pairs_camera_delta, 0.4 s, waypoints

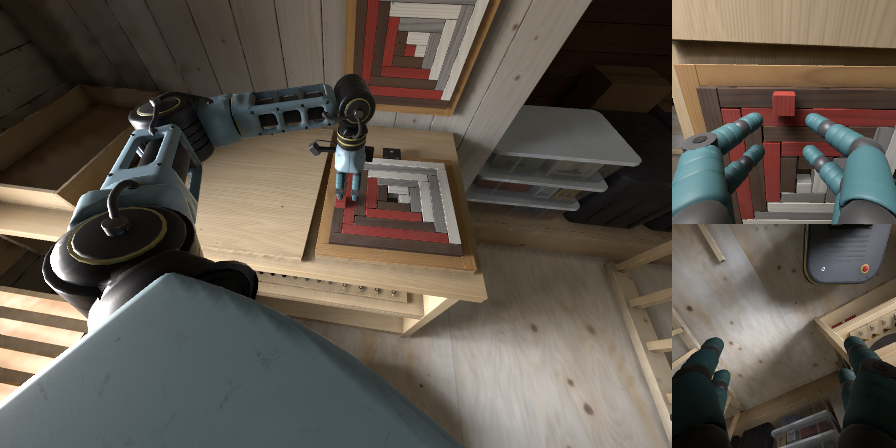R 435 267 232, 0 57 82, -79 -50 35, 112, tips 19 -66 131, 19 66 131, -19 66 131, -19 -66 131. L 32 -94 604, 0 57 82, 11 -82 56, 40, tips 18 28 131, 19 -28 131, -19 -28 131, -19 28 131. Base. Head 38 55. Camera 553, 0 -57 -82

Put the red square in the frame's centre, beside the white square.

R: position x=+0 y=+0 z=+0 thumb thumb_x=+0 thumb_y=+0 thumb_z=+0 index index_x=+0 index_y=+0 index_z=+0 middle middle_x=+0 middle_y=+0 middle_z=+0 ring ring_x=+0 ring_y=+0 ring_z=+0 | L: position x=+0 y=+28 z=+37 rotation rx=+0.0 ry=+0.3 rz=+0.4 thumb thumb_x=+0 thumb_y=-1 thumb_z=+0 index index_x=+0 index_y=+0 index_z=+0 middle middle_x=+0 middle_y=+0 middle_z=+0 ring ring_x=+0 ring_y=+0 ring_z=+0 | base forward=+0 left=+0 turn_left=+0.0 | head pan=-0.1 tilt=+0.0
